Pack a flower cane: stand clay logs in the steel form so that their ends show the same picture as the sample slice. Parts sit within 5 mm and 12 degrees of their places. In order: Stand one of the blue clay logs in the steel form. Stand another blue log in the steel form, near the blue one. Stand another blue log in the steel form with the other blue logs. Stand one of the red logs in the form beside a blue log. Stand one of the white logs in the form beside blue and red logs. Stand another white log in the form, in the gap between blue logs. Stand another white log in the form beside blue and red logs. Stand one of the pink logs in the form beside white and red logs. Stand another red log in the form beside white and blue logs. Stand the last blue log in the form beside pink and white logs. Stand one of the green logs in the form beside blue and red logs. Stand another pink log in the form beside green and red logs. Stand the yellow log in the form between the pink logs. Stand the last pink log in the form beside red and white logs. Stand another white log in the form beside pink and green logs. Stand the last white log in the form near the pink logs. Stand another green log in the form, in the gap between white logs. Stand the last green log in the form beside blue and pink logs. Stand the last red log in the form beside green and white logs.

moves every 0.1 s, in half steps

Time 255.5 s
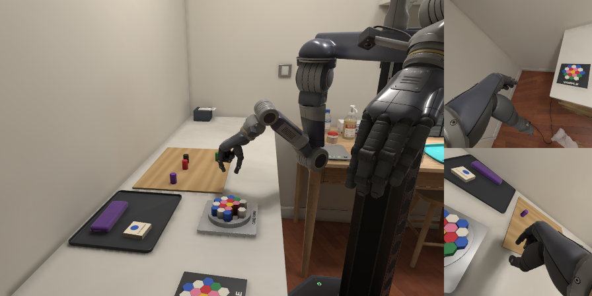C520 R506605490499600500405499530017t515524625i515569626m507543574r490540566l479540559e586603511 L553541344500600500579500561096t515512623i521394624m504394625r487393622l472396602e637535349

R488498583502534501500
R488498583502534501500
R488500583501534498500
R488500583501534498500
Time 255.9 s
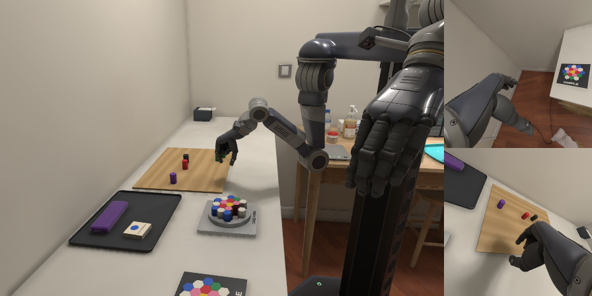C520 R503605508499600500416499554017t515524625i515569626m507543574r490540566l479540559e585603508 L553541344500600500579500561096t515512623i521394624m504394625r487393622l472396602e637535349

R488500583500534500500
R489500586500534500500
R488500588500536500500
R488498590500536500500e451496458
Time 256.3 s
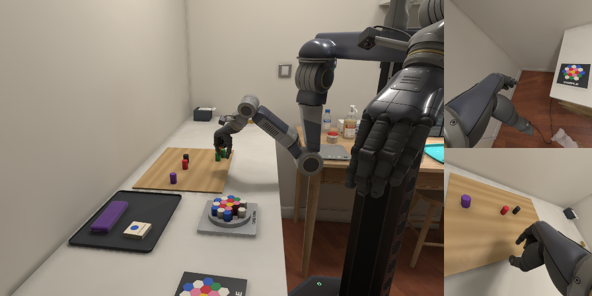C520 R501605527500600500433500574017t515524625i515569626m507543574r490540566l479540559e578604502 L553541344500600500579500561096t515512623i521394624m504394625r487393622l472396602e637535349

R486498594502534501500
R486500594502532501500
R488500595500532500500
R488502588500528500500
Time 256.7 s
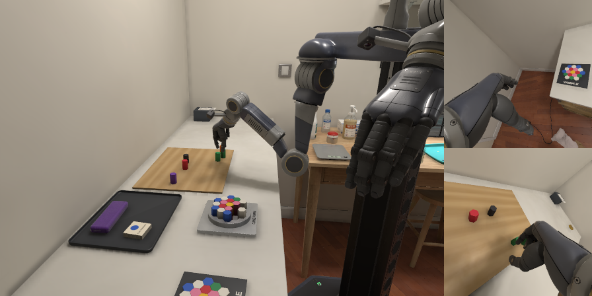C520 R497605547500600499454501589017t515524625i515569626m507543574r490540566l479540559e563601494 L553541344500600500579500561096t515512623i521394624m504394625r487393622l472396602e637535349

R489506574502522501500
R493514551502514501500
R497522527503508499500
R500518512
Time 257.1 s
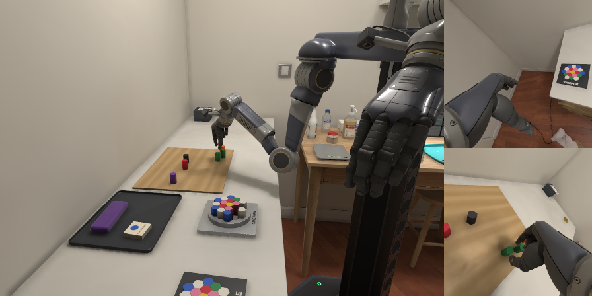C520 R496608559500600499465501594017t515524625i515569626m507543574r490540566l479540559e556599494 L553541344500600500579500561096t515512623i521394624m504394625r487393622l472396602e637535349

R501508503502500501500
hold
hold
hold
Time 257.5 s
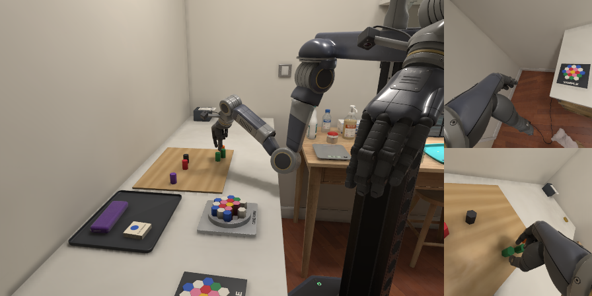C520 R495609559500600500465500594017t515524625i515569626m507543574r490540566l479540559e557599494 L553541344500600500579500561096t515512623i521394624m504394625r487393622l472396602e637535349

R502512504t499499500i500502500
R501524506500502500500
R501528503500504500500t500499500
R502528501
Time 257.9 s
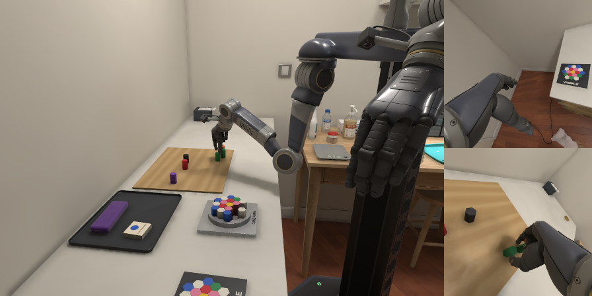C520 R495613560500600500467500594019t515524625i515571626m507543574r490540566l479540559e559600495 L553541344500600500579500561096t515512623i521394624m504394625r487393622l472396602e637535349

R502526501
R500520500
R502510501
hold
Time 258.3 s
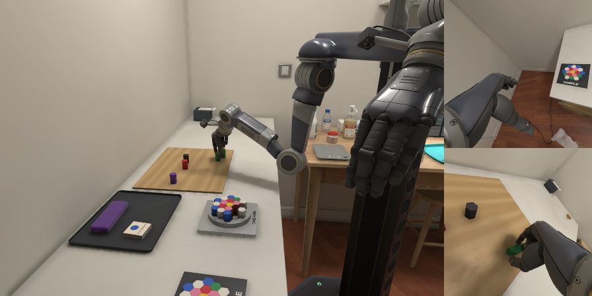C520 R495618560500600500467500594019t515523625i515571626m507543574r490540566l479540559e562601495 L553541344500600500579500561096t515512623i521394624m504394625r487393622l472396602e637535349

hold
Rt500506500i500495500
Ri500494500
Rt500506500i500494500
Rt500505500i501493500
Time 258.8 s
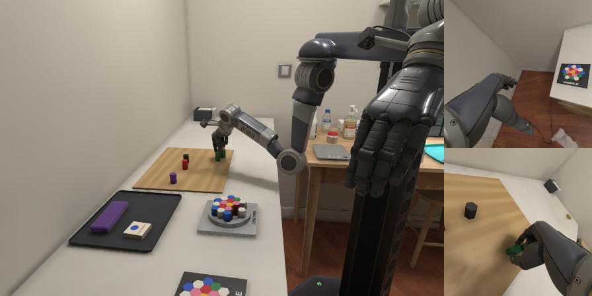C520 R495618560500600500467500594011t515529625i515565626m507543574r490540566l479540559e563601495 L553541344500600500579500561096t515512623i521394624m504394625r487393622l472396602e637535349

Rt500505500i501493500
Rt500503499i500496499
Rt500507497i500493497m500500499r500501499l500500499
Rt501512496i502489496m500500497r500500497l500500497
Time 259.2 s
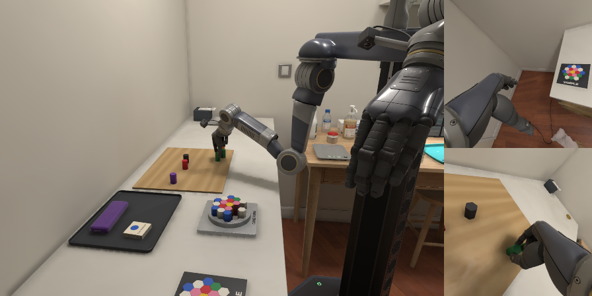C520 R495618560500600500467500594009t515530625i515563626m507543574r490540566l479540559e562601495 L553541344500600500579500561096t515512623i521394624m504394625r487393622l472396602e637535349

R502496501t501513496i502489496
R502480501m500500497r500500497
R502460501m500500497r500500497l501501498
R501440498500496500500m500500497l501501498
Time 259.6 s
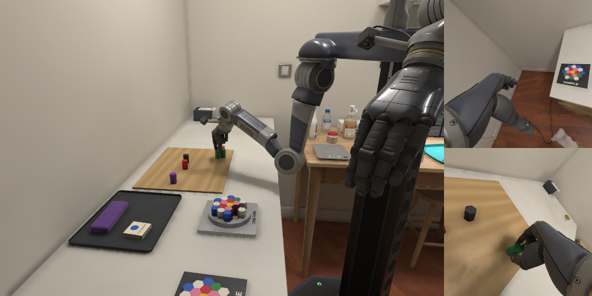C520 R495613560500600500467500594008t515531624i516563625m507544570r490540562l479540556e560600495 L553541344500600500579500561096t515512623i521394624m504394625r487393622l472396602e637535349

R501428491500490500500m500500497r500500497l501501498
R509442461500480500500m500500497l500500498
R515466423500472500500m500500497r500501497l500500498
R518484407500466500500
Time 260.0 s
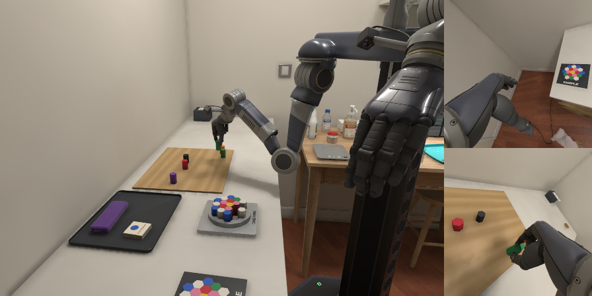C520 R497602551500600501454499589008t515531624i516563625m507544566r490540559l479541553e559600493 L553541344500600500579500561096t515512623i521394624m504394625r487393622l472396602e637535349

R520496405498464499500m500500497r500501498l500501498
R517500408498464499500
R515502412498464499500
R514502413498464499500m500501499r499501499
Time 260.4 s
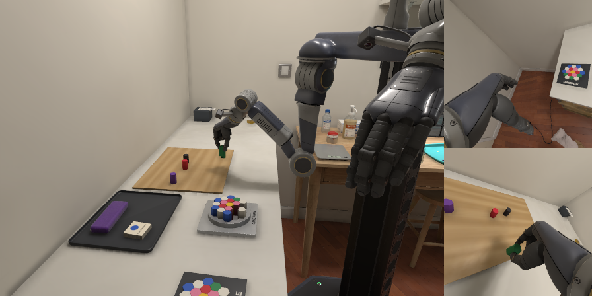C520 R500601531500600501432499573008t515531624i516563625m507544563r490541557l478542551e574603498 L553541344500600500579500561096t515512623i521394624m504394625r487393622l472396602e637535349

R515502416498464499500
R515500419497462501500
R517500420497462501500r500502499
R516500422500464500500
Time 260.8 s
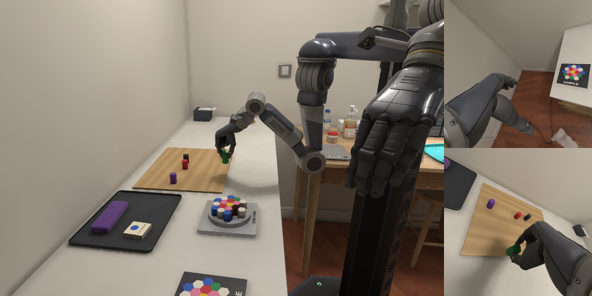C520 R504601512500600500414499551008t515531624i516563625m507545562r490542556l478542551e582603506 L553541344500600500579500561096t515512623i521394624m504394625r487393622l472396602e637535349

R513500422500466500500
R513500422498464499500
R514500421498464499500
R514500421498464499500
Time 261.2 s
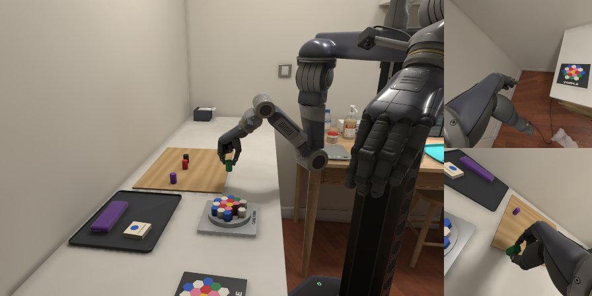C520 R506601494500600501404500526008t515531624i516563625m507545562r490543556l478542551e584603509 L553541344500600500579500561096t515512623i521394624m504394625r487393622l472396602e637535349

R514500421498464499500
R515500419499464502500
R515500416499464502500
R517500413498464499500
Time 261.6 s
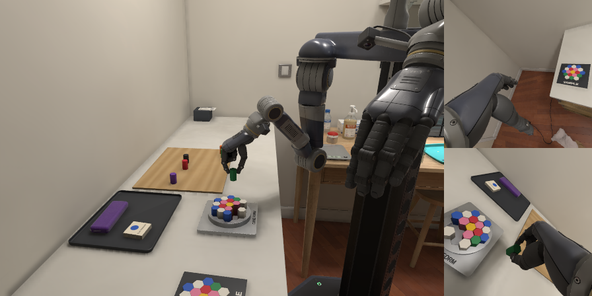C520 R509601476499600501400499499008t515531624i516563625m507545562r490543556l478542551e583603509 L553541344500600500579500561096t515512623i521394624m504394625r487393622l472396602e637535349

R516498410498464499500
R516498410500466500500
R517500413500468500500
R515502423498474499500
